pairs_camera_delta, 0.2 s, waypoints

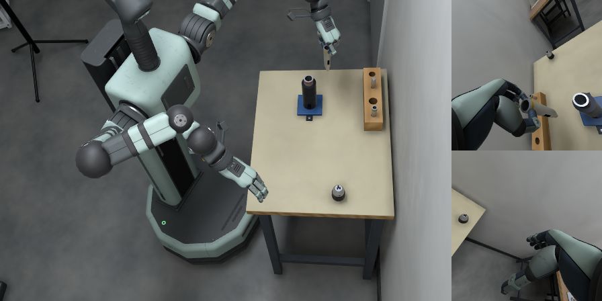R 58 90 1373, 16 51 85, 85 37 -38, 81, tips 13 -10 103, 18 89 104, 3 90 105, -11 90 102. L 332 -326 1718, 18 51 84, -45 -72 53, 11, tips 15 -23 91, 15 -54 92, 5 -38 53, -9 -35 47. Base. Camera 1611, -16 -51 -84

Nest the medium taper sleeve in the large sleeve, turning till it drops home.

R: position x=+0 y=+0 z=+0 rotation rx=+0.0 ry=+0.1 rz=+0.0 | L: position x=-28 y=+9 z=-1 rotation rx=+1.6 ry=+4.4 rz=+8.0 grip=-11 thumb thumb_x=+1 thumb_y=-11 thumb_z=-5 index index_x=+2 index_y=+12 index_z=-6 middle middle_x=+0 middle_y=+0 middle_z=+0 ring ring_x=+0 ring_y=+0 ring_z=+0 | base forward=+0 left=+0 turn_left=+0.0
